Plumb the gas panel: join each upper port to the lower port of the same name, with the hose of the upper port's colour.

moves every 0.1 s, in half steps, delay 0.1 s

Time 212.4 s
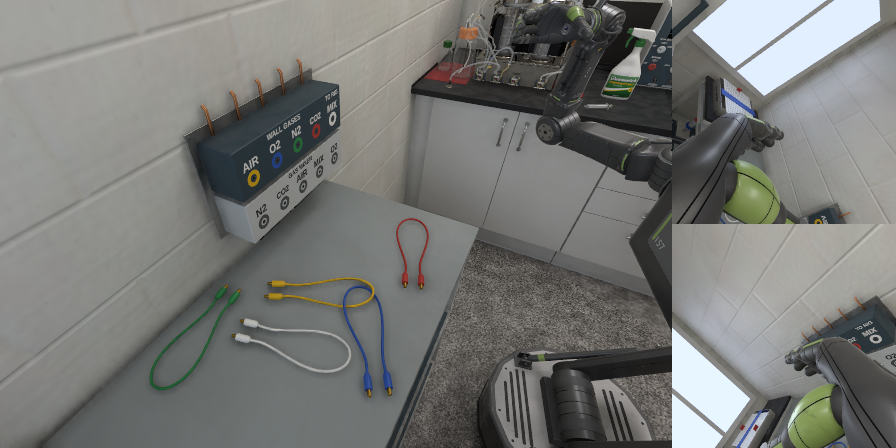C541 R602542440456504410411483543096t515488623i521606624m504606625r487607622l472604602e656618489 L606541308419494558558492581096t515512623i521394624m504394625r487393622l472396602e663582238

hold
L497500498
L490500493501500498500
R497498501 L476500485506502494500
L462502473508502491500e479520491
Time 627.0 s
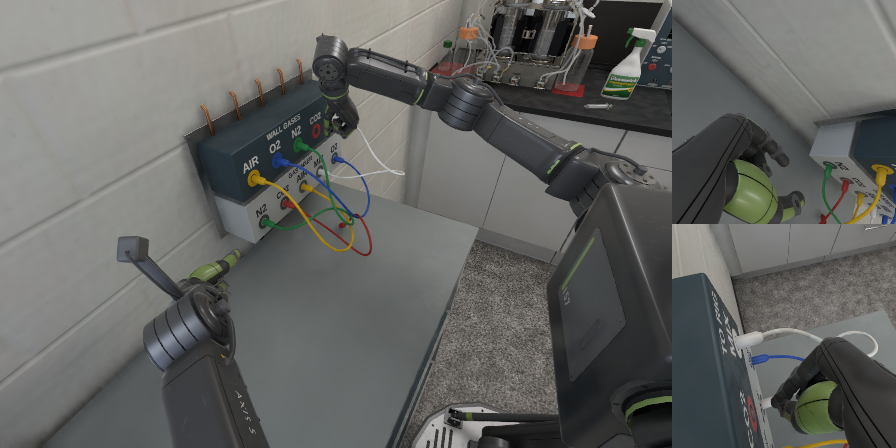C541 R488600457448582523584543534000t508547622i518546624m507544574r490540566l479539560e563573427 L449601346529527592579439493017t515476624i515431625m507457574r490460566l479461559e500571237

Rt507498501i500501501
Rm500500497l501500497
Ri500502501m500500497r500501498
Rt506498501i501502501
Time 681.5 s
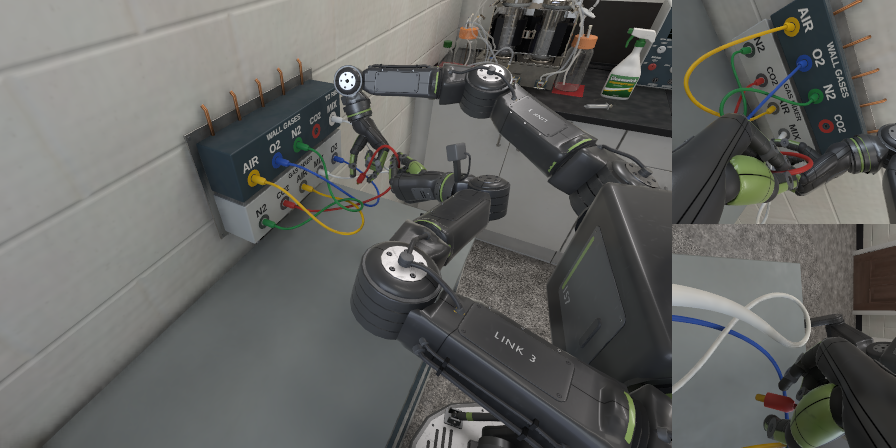C541 R509620434465582455593537496017t515525624i515569625m506544574r490540566l478539560e574568433 L527596413488497599589456509000t515457625i518447626m507455563r489457556l478458551e511578312

hold
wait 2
Rt500505500i500497500
hold
R501496498t500505500i500497500
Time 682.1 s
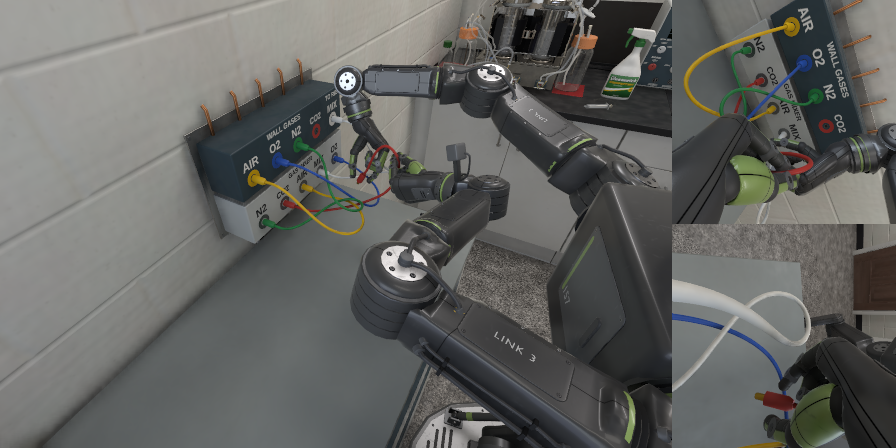C541 R509620434465582455593537495016t515526624i516568625m506544574r490540566l478539560e574568433 L527596413488497599589456509000t515457625i518447626m507455563r489457556l478458551e511578312

Rt500505500i500497500
R502498497t500504500i500497500
Rt500504500i500497500
Rt500505500i500496500
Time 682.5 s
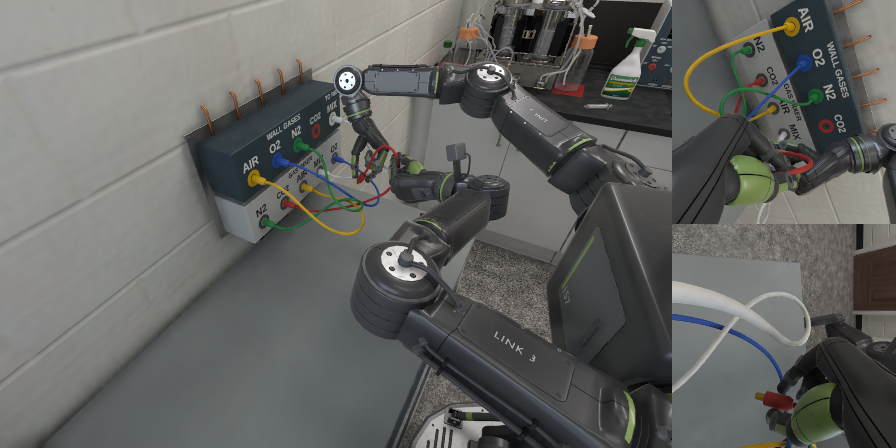C541 R509619434465582455593537496007t515532625i516565625m506544574r490540566l478539560e574568433 L527596413488497599589456509000t515457625i518447626m507455563r489457556l478458551e511578312

hold
Rt500501500i500499500
Rt500505498i500495498m500500499r500500499l501501499
Rt501510496i501490497m500500497r500500497l501500497
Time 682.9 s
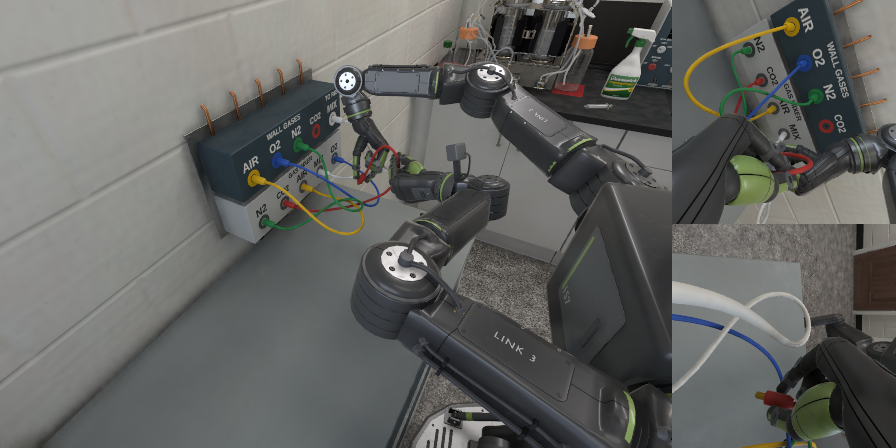C541 R509620434465582455593537495004t515535625i516563626m506544574r490540566l478539560e574568433 L527596413488497599589456509000t515457625i518447626m507455563r489457556l478458551e511578312

Rt501513495i502488496l501500497
Rt501512496m500500497r500500497l501500497
Ri502488496m500500497r500500497l501501497
Rm500500497
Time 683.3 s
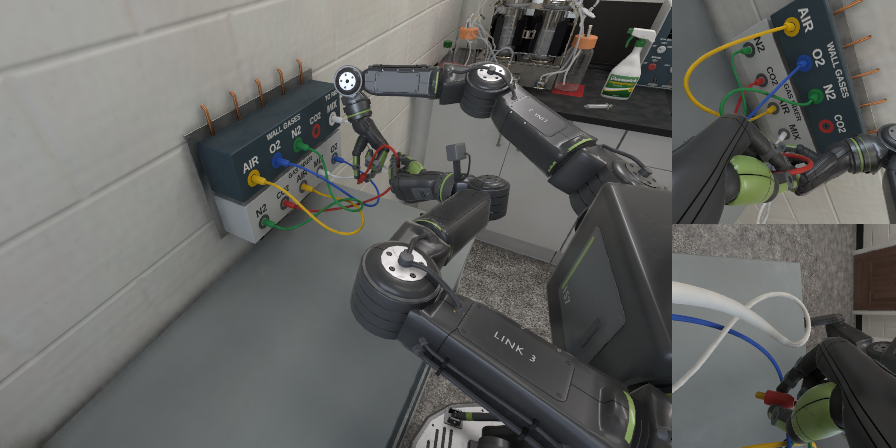C541 R509620434465582455593537495002t515536624i516562625m506544571r490540563l479539556e574568433 L527596413488497599589456509000t515457625i518447626m507455563r489457556l478458551e511578312

Rm500500497r500500497l500500498
Rm500500497l500500498
Rm500500497r500501497l500500498
hold
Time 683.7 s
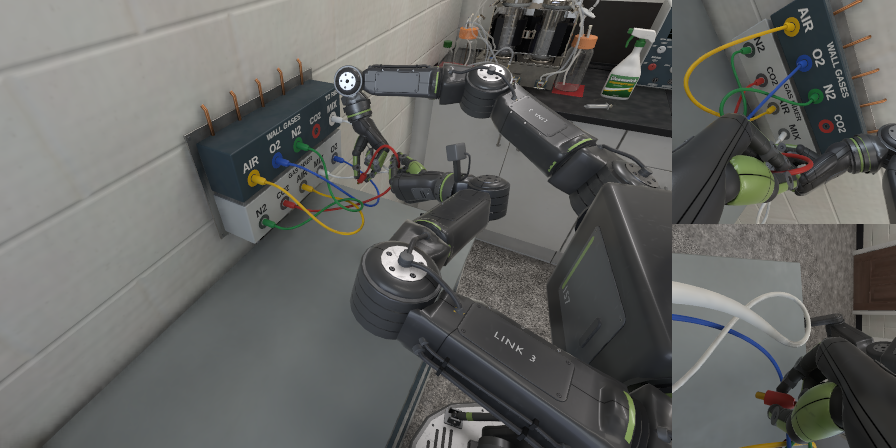C541 R509620434465582455593537495002t515536624i516562625m507544567r490540559l479540553e574568433 L527596413488497599589456509000t515457625i518447626m507455563r489457556l478458551e511578312

Rm500500497r500501498l500501499
hold
hold
Rm500501499r500501499l500501499
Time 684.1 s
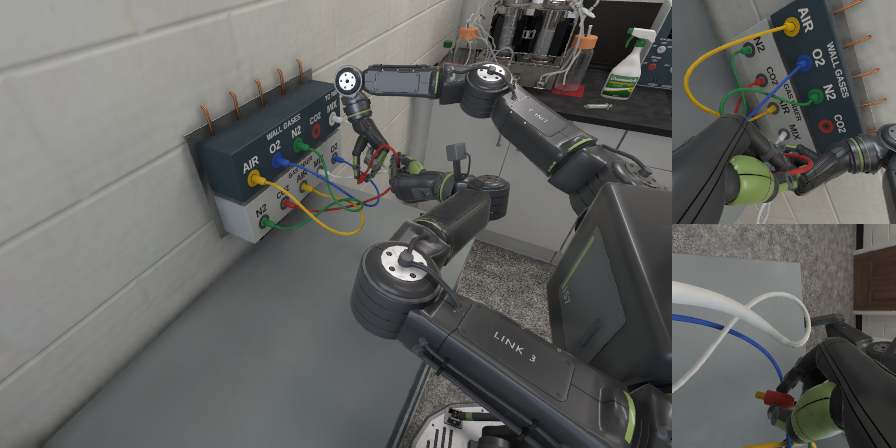C541 R509620434465582455593537495002t515536624i516562625m507545563r490542556l478541551e574568433 L527596413488497599589456509000t515457625i518447626m507455563r489457556l478458551e511578312

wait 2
R501494498503498502500 L502498497
R500490500507496504500 L501500498
R499486502507494507500 L500500500
R496484502509492508500 L499502502498500499500
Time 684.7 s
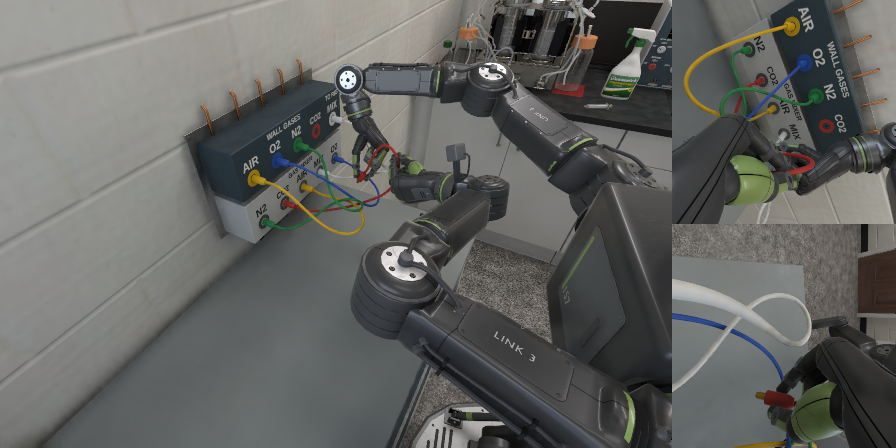C541 R509618434464582457592540499003t515536624i516562625m507545563r490542556l478541551e575567433 L527597414488496599589456509000t515457625i518448626m507455563r489457556l478458551e511579312

R495482504511492509500 L499502502
R495482504513490509500 L499502502499500497500
R495480504515490510500 L496504502
R494478506514490511500 L496506502498500499500
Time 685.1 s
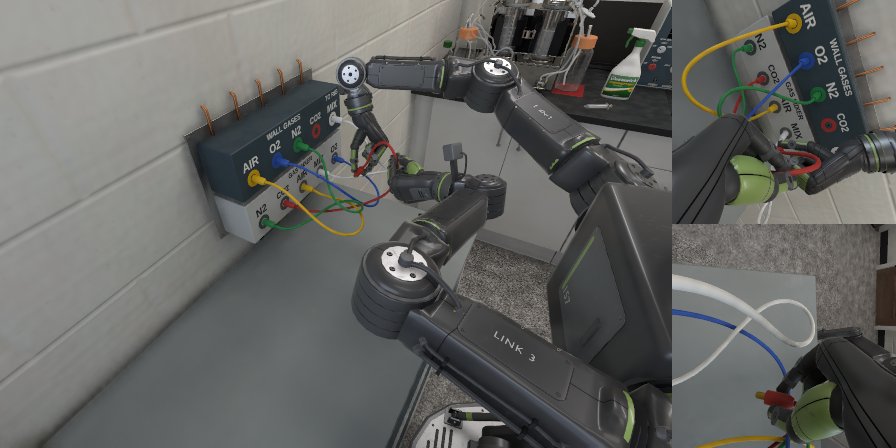C541 R507616436461584461589545508003t515536624i516562625m507545563r490542556l478541551e576565433 L527597415488497599588454510000t515457625i518448626m507455563r489457556l478458551e511579313

R493476507516488513500 L497506505497502498500
R492474512519488515500 L495508508498504496500
R491474513522486517500 L492508509499504494500
R490474512522486517500 L491510511497504493500
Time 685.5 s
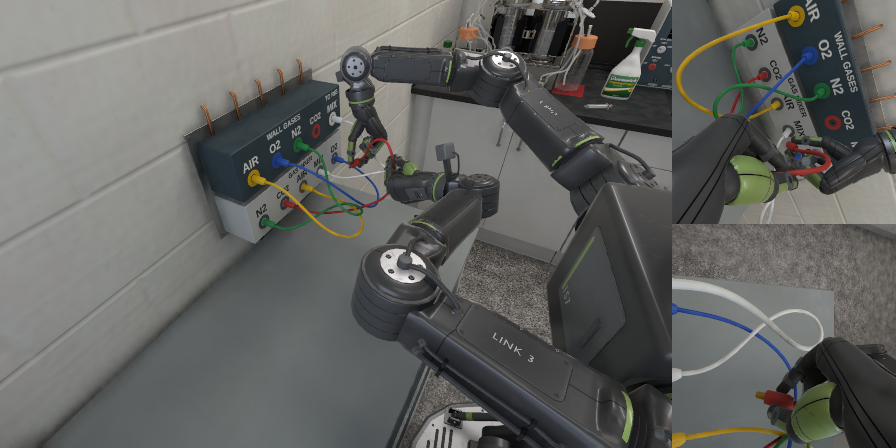C541 R505611439456584468583552522003t516536624i516562625m507545563r490542556l478541551e578562433 L525600417490499599588453509000t515457625i518448626m507455563r489457556l478458551e511580313

R489474514524486518500 L487510513495506492500
R486474517527488520500 L486512515495506492500
R486476517526490522500 L486512515495506492500
R486478517525490521500e523490505 L487512516497506493500
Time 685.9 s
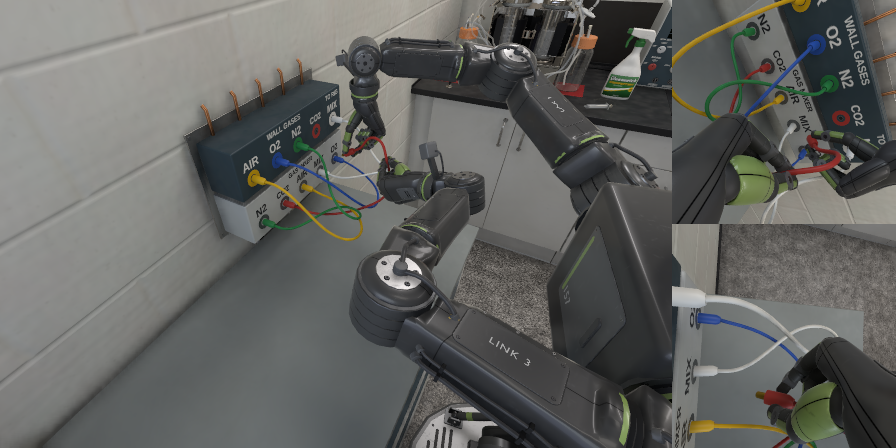C541 R501606444446582480571557542003t516536624i516562625m507545563r490542556l478541551e584559435 L522603421494503600585448507000t515456625i518448626m507455563r489457556l478458551e510582312

R485480519524492522500e523492505 L485512516497506493500
R484484518522494521500 L485512516497506493500
R485488516520496520500 L485510516497506493500
R486490515519498519500 L485510516497504493500
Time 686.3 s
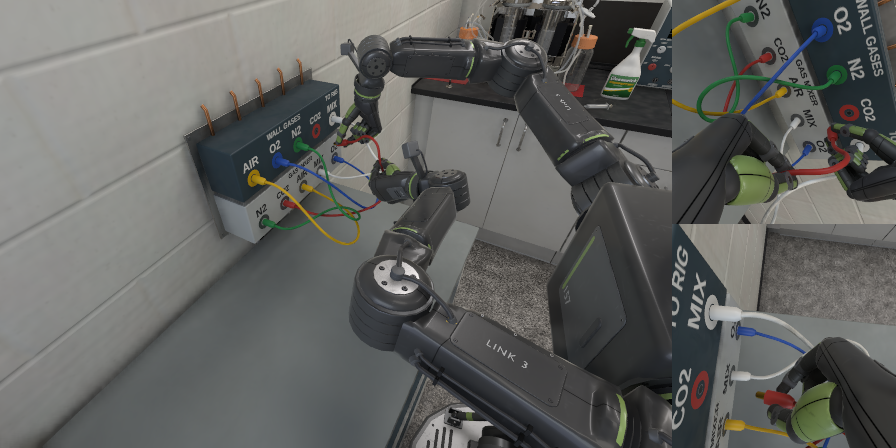C541 R497603448436576489560559554003t516536624i516562625m507545563r490542556l478541551e588558435 L520606425498505600583444504000t515456625i518448626m507455563r489457556l478458551e510584312

R486492515519498519500 L486510515499502494500
R485492512517498518500 L487508513499502494500
R488494511514498516500t499511496r499501499 L487506513498504496500
R489494510512498515500 L488504511498504496500
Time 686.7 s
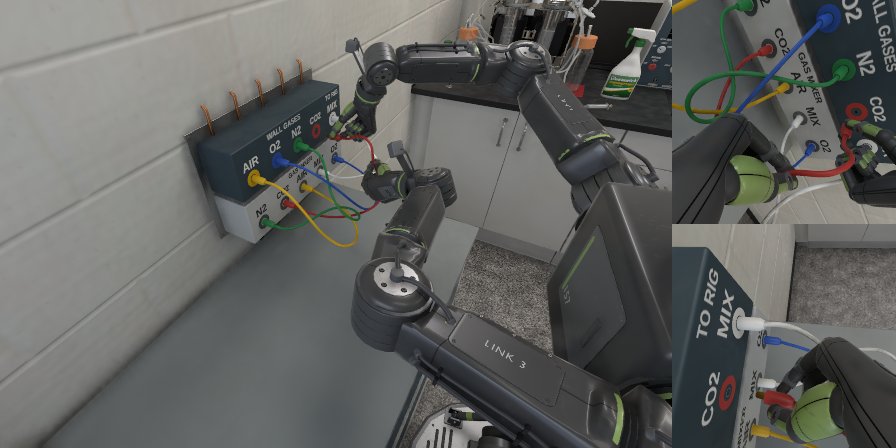C541 R493601452426567497551559562003t516536624i516562625m507545563r490542556l478541551e591560437 L516609428501507600580440503000t515456625i518448626m507455563r489457556l478458551e510585312

R490496508510498514500 L490504508
R492496505510500511500 L494504506499500497500
R496496502506500506500 L498502503
L498498499
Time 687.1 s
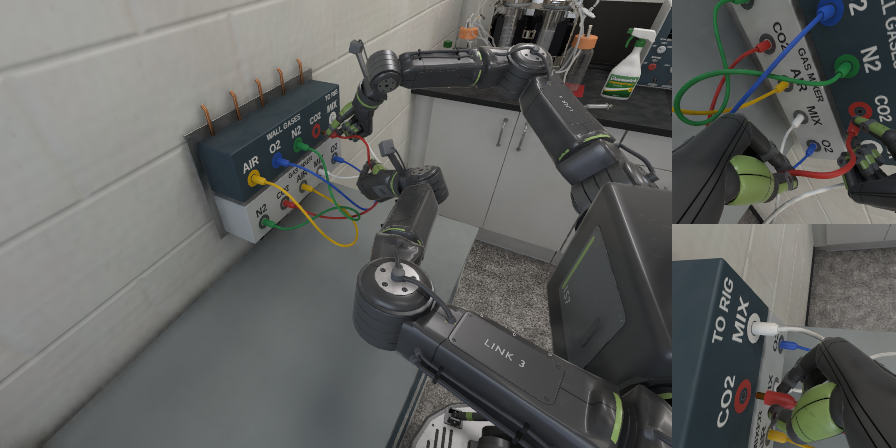C541 R491601455421561501545559567003t515536624i516562625m507545563r490543556l478542551e593561438 L514610431502508600579439503000t515456625i518448626m507455563r489457556l478458551e511586313

hold
hold
R499496497
R495496497501498503500
R491498499502496504500
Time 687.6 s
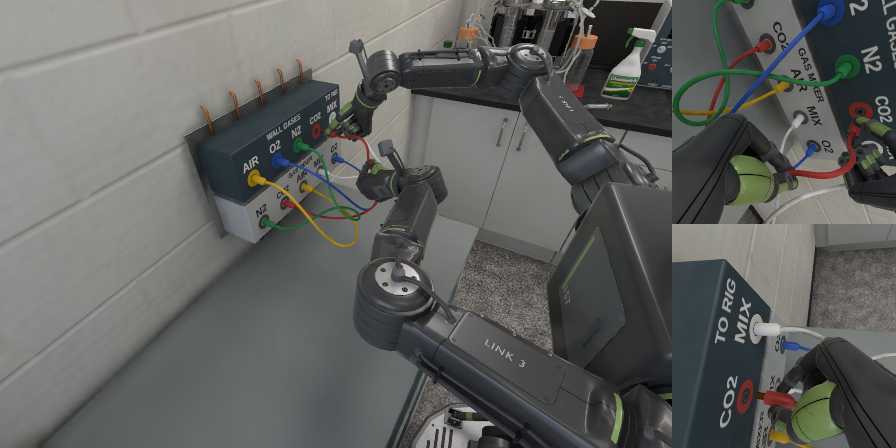C541 R490600455420560500544559567003t515536624i516562625m507545563r490543556l478542551e592561438 L514610431502508600579439503000t515456625i518448626m507455563r489457556l478458551e511586313

R490498501
R493498500502498501500
R496496500
hold
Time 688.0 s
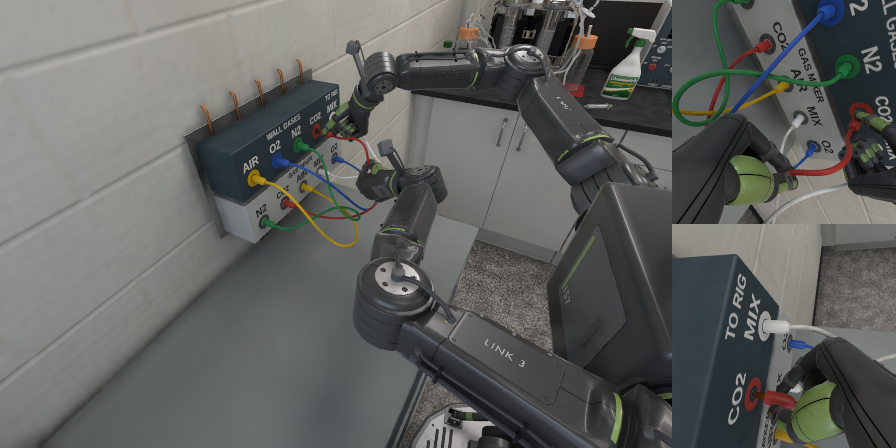C541 R488601456419559500543559569003t515536624i516562625m507545563r490543556l478542551e591562438 L514610431502508600579439503000t515456625i518448626m507455563r489457556l478458551e511586313

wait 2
R501496498
R498496499499498497500
R497498498498498496500
R496498500
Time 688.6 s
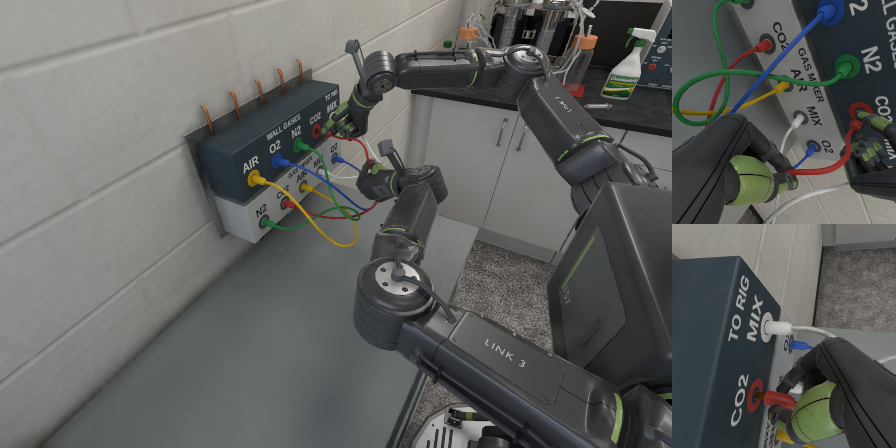C541 R488601456420560499543559569003t515536624i516562625m507545563r490543556l478542551e590561438 L514610431502508600579439503000t515456625i518448626m507455563r489457556l478458551e511586313

R497496501498498499500
R498496499500498500500
hold
hold
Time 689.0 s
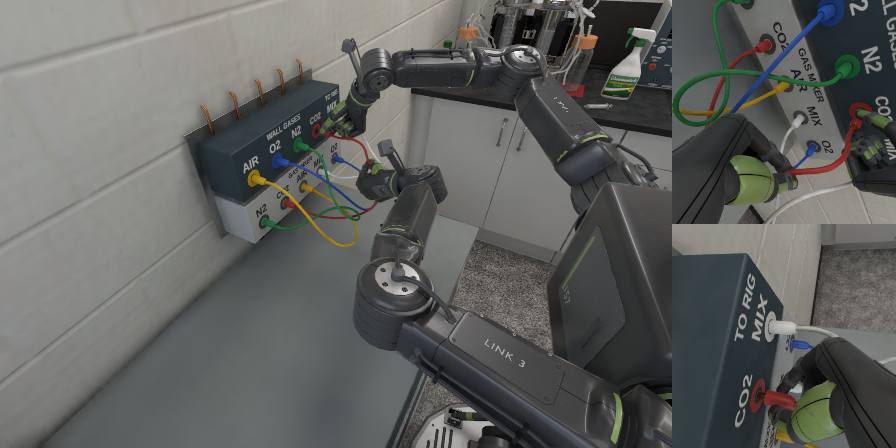C541 R487601457420560497543559568003t515536624i515562625m507545563r490543556l478542551e590562437 L514610431502508600579439503000t515456625i518448626m507455563r489457556l478458551e511586313

hold
Rt502516495i503483494
R499496497t502517494i503481493
R496496500t502518494
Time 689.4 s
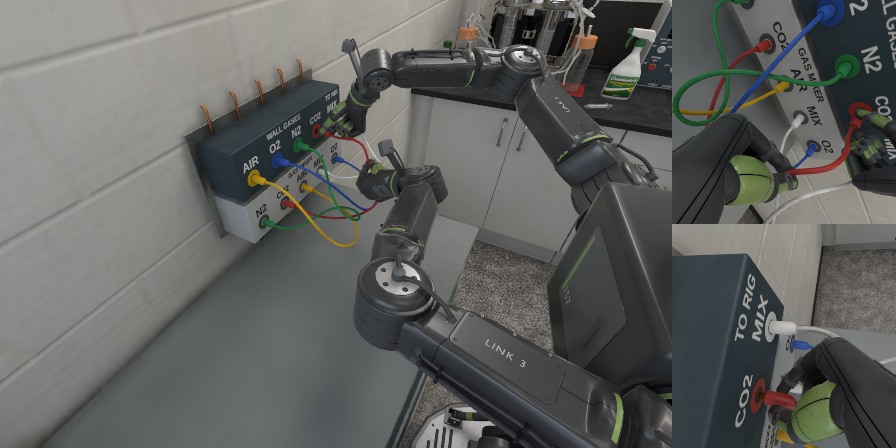C541 R487601457420560498543559568002t515536624i516562625m507545563r490543556l478542551e589562437 L514610431502508600579439503000t515456625i518448626m507455563r489457556l478458551e511586313

R493496500
hold
R496496500
hold
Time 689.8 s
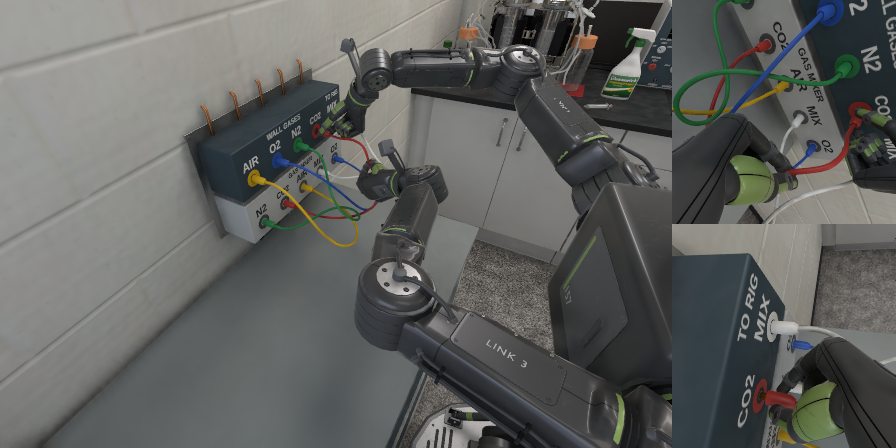C541 R486600457421561498543559568002t514537624i515562625m507545563r490543556l478542551e589562437 L514610431502508600579439503000t515456625i518448626m507455563r489457556l478458551e511586313

R496496500e495494497
hold
hold
R494496498
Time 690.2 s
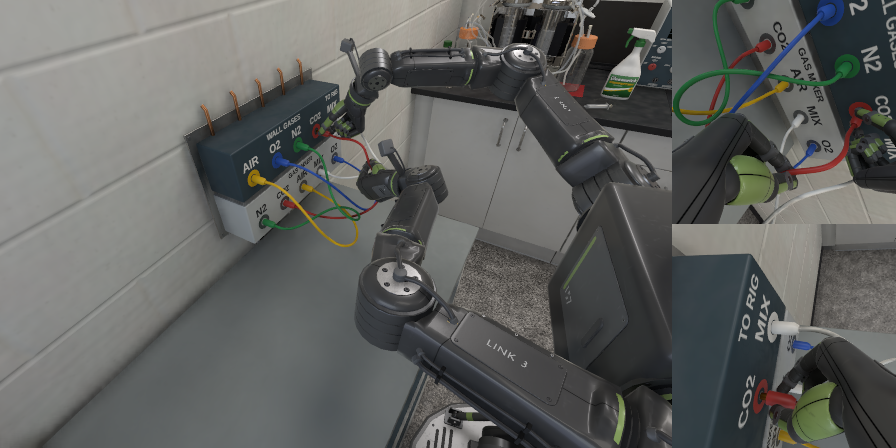C541 R486601457421561498543559568002t514537624i515562625m507545563r490543556l478542551e588561437 L514610431502508600579439503000t515456625i518448626m507455563r489457556l478458551e511587313

R493496500
R490494501
R490494501t504517494
R491496499
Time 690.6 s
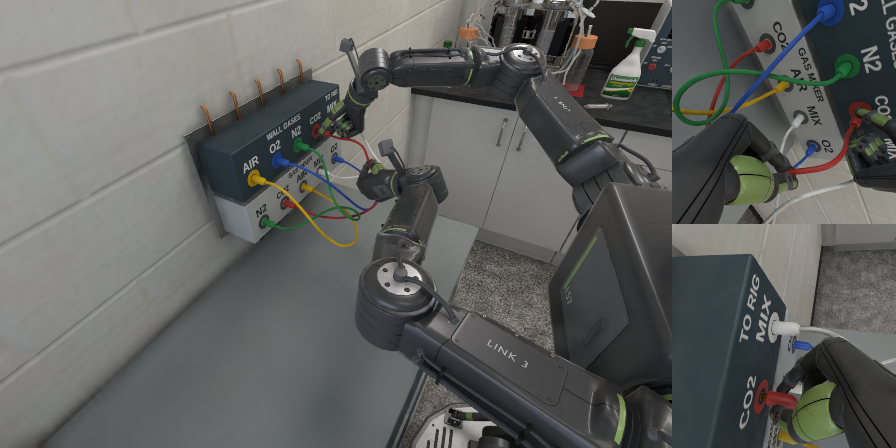C541 R486600457421561498543559568002t513537624i515562625m507545563r490543556l478542551e588561436 L514610431502508600579439503000t515456625i518448626m507455563r489457556l478458551e511587313

hold
hold
R499496497500500500500t503509497i502490497
R503496495t499500500i500499500
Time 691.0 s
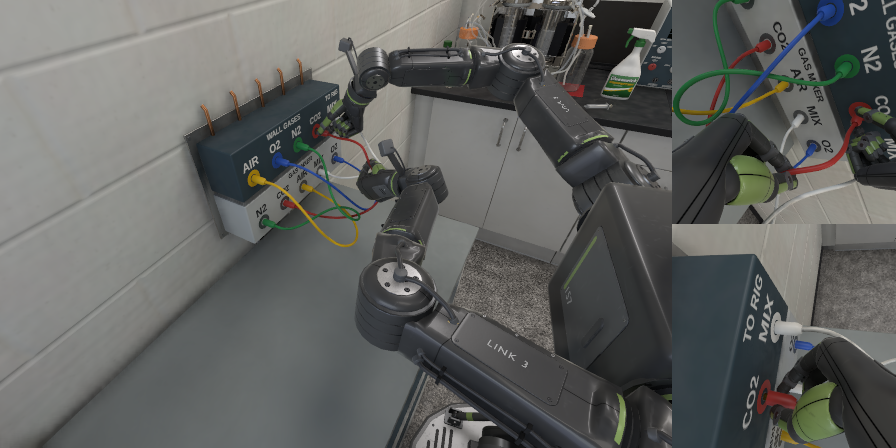C541 R485600457421561498543559568002t513537624i515562625m507545563r490543556l478542551e587561436 L514610431502508600579439503000t515456625i518448626m507455563r489457556l478458551e511587313

R505498496502500504500t500498500i500502500
R506500494506500509500t500496500i500504500
R510502495508502517500t500497500
R514504493509502523500
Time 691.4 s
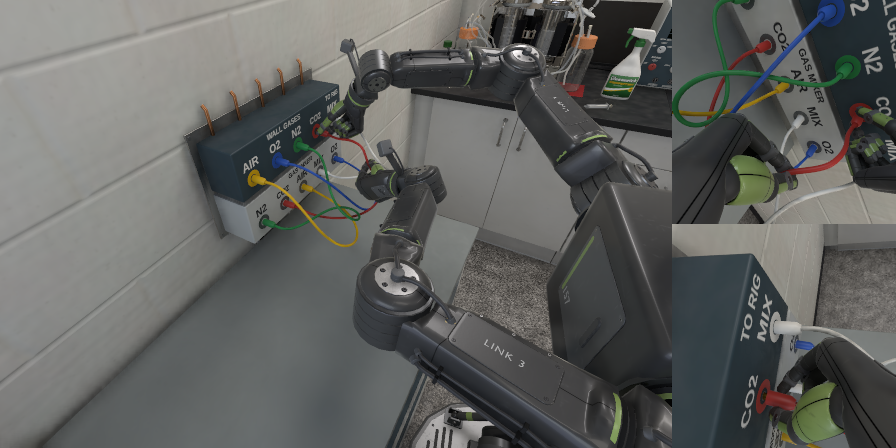C541 R486601457419559499542559569006t513534624i515564625m507545563r490543556l478542551e589561437 L514610431502508600579439503000t515456625i518448626m507455563r489457556l478458551e511586313

R516504494513502528500t501496500i500499500m500499504r500499502l500499501e541536522
R513506491513500528500t501496500e536546521
R508508488509500523500l500500501e526566522
R507504490508500517500m500500502r500500502l501500502e518586521
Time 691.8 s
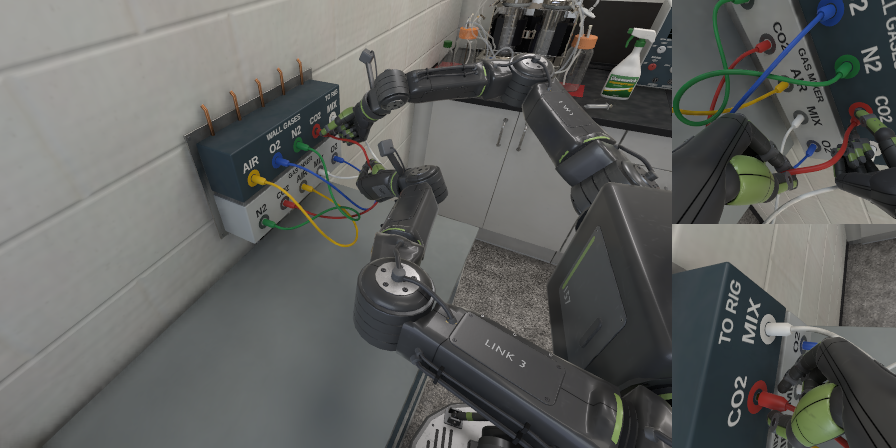C541 R488602456410543504532559574010t514530624i515566625m507544566r490542557l478541552e598568441 L514610431502508600579439503000t515456625i518448626m507455563r489457556l478458551e511586313

R509502497509502515500m500500502r500500504e514588516
R510502499507502514500t501499500i499500500r500499503l501498505e511574509
R508498498506502513500m500500502r500500502l500499503e508556505
Rm500500502r500500502l500500503
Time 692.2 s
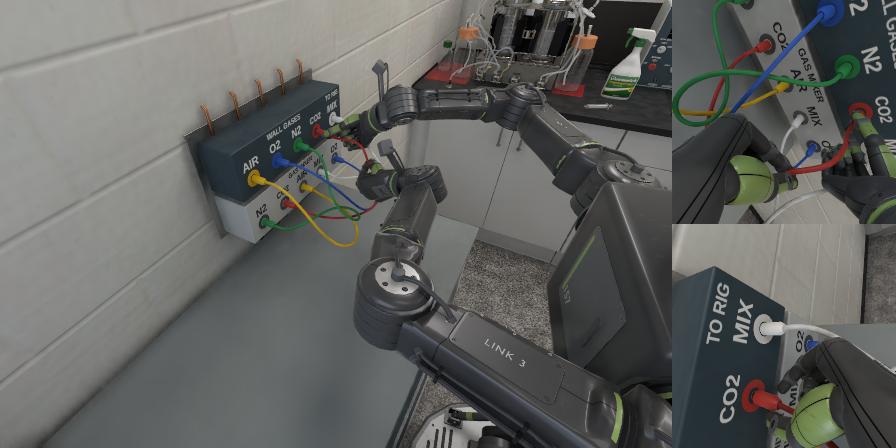C541 R489603456405532507525558577011t514528624i515565625m507544568r490541561l478540554e600585445 L514610431502508600579439503000t515456625i518448626m507455563r489457556l478458551e511586313

R502496497r500500502l500500502
Rm499500502r500500502
Rm499500502r500500502l501500502
Rt500502500i500498500m500500504r500499503l501500502
R499498497t500504500i500496500
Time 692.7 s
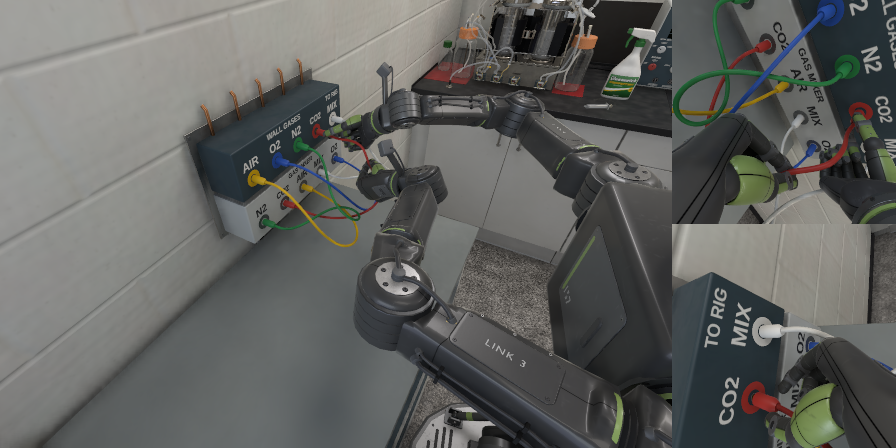C541 R490602456405529508524558578012t515528624i515566625m506544571r490541564l478539558e601588445 L514610431502508600579439503000t515456625i518448626m507455563r489457556l478458551e511586313

R496496495t500504500i500495500
R497496493502500501500t500499500i500495500
Ri500495500
Ri500495500
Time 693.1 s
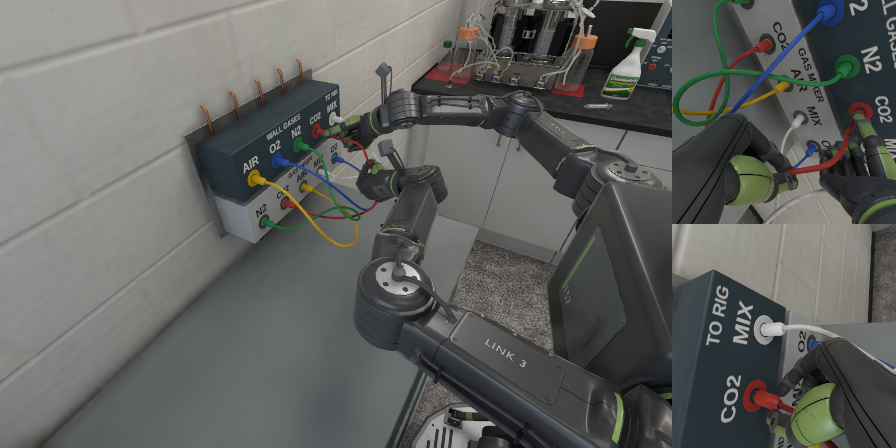C541 R489602456404528508524558578007t515531624i515561625m507544574r490540566l479539560e600588445 L514610431502508600579439503000t515456625i518448626m507455563r489457556l478458551e511586313

R501498498i500495500
Rt501506499i501494498
Rt502520494i503482492m500500498r500500498l500500498
Rt503530488i505474485m500500497r500500497
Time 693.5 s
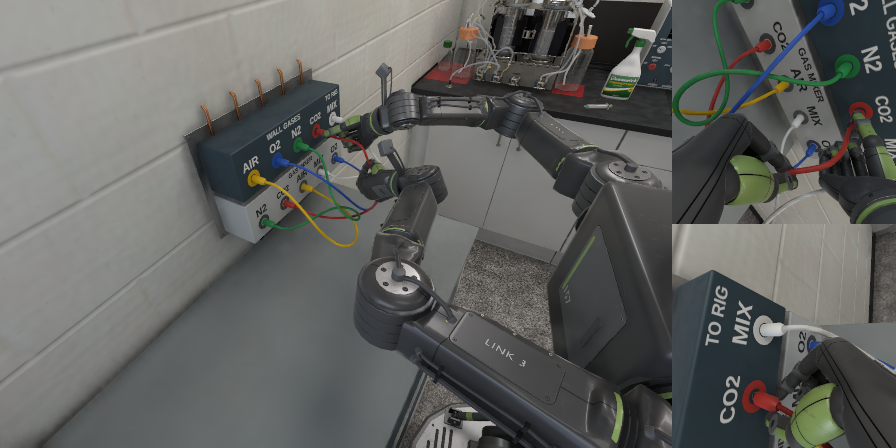C541 R489602456404528508524558578005t515530624i516556625m507544574r490540566l479539560e601588445 L514610431502508600579439503000t515456625i518448626m507455563r489457556l478458551e511586313

Ri505474486m500500497r500500497l501500497
Rt503529488i505474486m500500497r500500497
Rm500500497r500500497l501501498
Rt502524491i504477489m500500497r500500497l500500498
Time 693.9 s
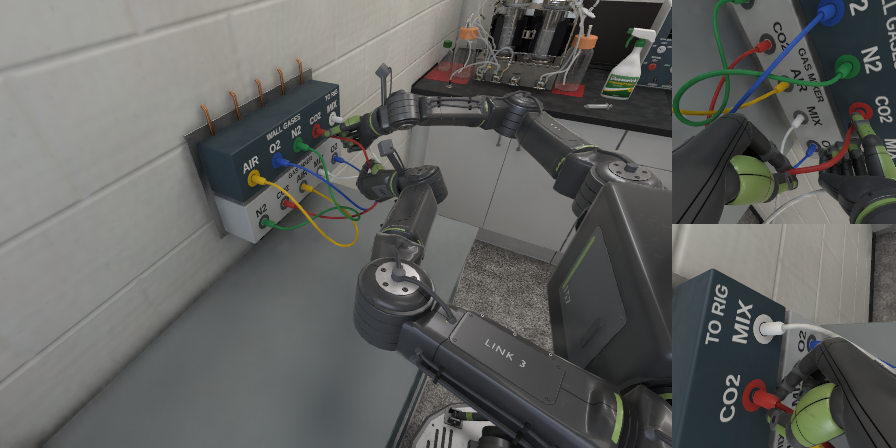C541 R489603456404528508524558578002t515532623i517555624m507544570r490540563l479539557e601588445 L514610431502508600579439503000t515456625i518448626m507455563r489457556l478458551e511586313

Rt502518494i503483493m500500497r500500497l500500498
Rm500500497l500500498
Rt502521493i502479491m500500497r500501497l500501498
Rt503526490i501474487m500500497l500501498
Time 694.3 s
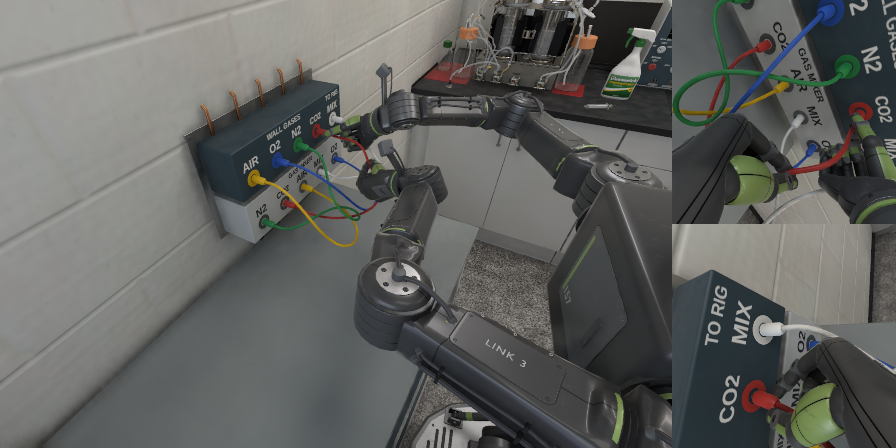C541 R489603456404528508524558578003t515532624i521555625m507544566r490540559l479540554e601588445 L514610431502508600579439503000t515456625i518448626m507455563r489457556l478458551e511586313

Rt503531487i501471484l500501498
Rt506535484i505467481m500501498r500501499
R498496496t507536483i507466480l500501499
R494496498t508539480i508463477r500501499
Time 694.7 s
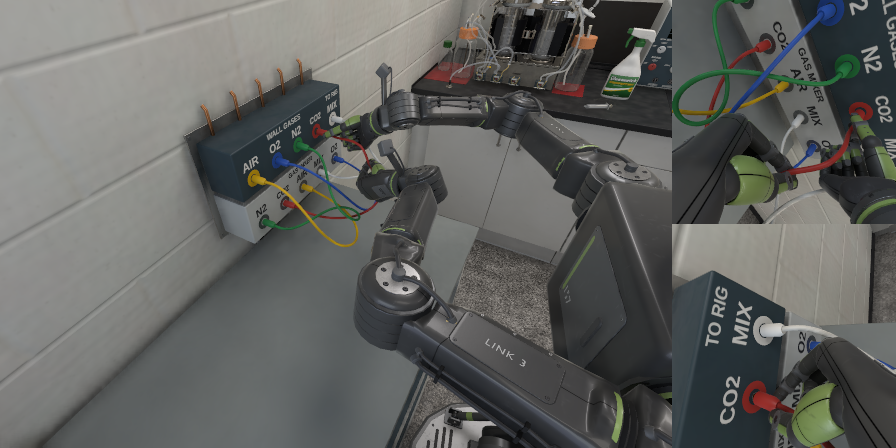C541 R489602456404528509524558578002t513533624i517554625m507545563r490541557l478541552e600588445 L514610431502508600579439503000t515456625i518448626m507455563r489457556l478458551e511586313

R490496501i508463476r499501499
R486496503t508540479r499501499
R482496505
R480494506
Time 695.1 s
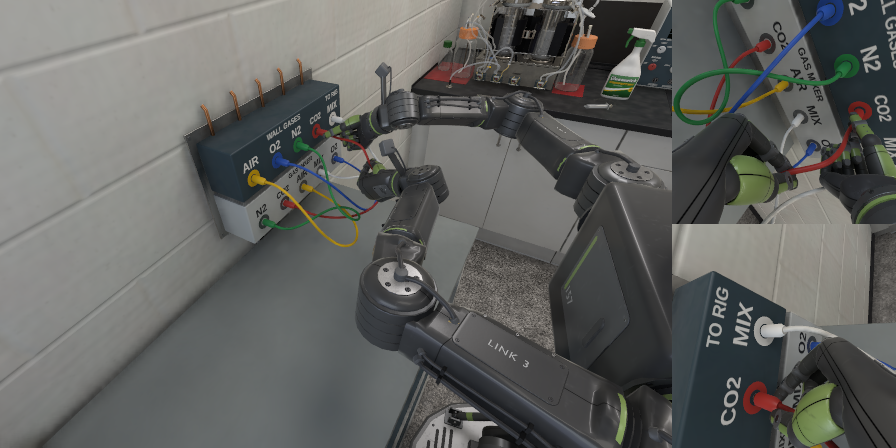C541 R489602457405529509524558578001t510533623i516554625m507545563r490542556l478542551e599588444 L515610431502508600579439503000t515456625i518448626m507455563r489457556l478458551e511586313

R475492505
R473492504
R472492503
hold
